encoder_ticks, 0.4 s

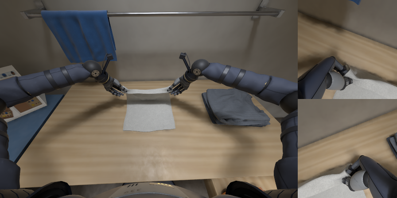R joints 87 47 -91 99 82 -63 108, 579 -130 963, -9 71 -70, 66 -48 -57, 0, tips 16 39 124, 22 51 126, 3 47 125, -12 47 121, -28 49 110. L joints 89 51 -94 101 83 -61 110, 573 150 964, -6 -71 -70, -64 -51 58, 0, tips 16 -40 125, 24 -52 126, 7 -49 126, -13 -47 122, -28 -49 109. Torso joints 682. Base. Head 0 49. Camera 128 0 1390, 66 0 -75, 0 -100 0
3038,2586,1014,3170,2983,1335,3272,0,16,39,124,22,51,126,3,47,125,-12,47,121,-28,49,110,3064,2625,979,3199,2987,1351,3298,0,16,-40,125,24,-52,126,7,-49,126,-13,-47,122,-28,-49,109,682,0,0,2048,2047,2603

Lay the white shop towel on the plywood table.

3021,2617,1010,3219,2988,1326,3287,0,19,70,108,19,32,117,5,38,120,-12,47,121,-28,49,110,3047,2649,974,3252,2981,1343,3327,0,19,-75,107,19,-33,117,5,-37,120,-13,-47,122,-28,-50,109,682,0,0,2048,2047,2603
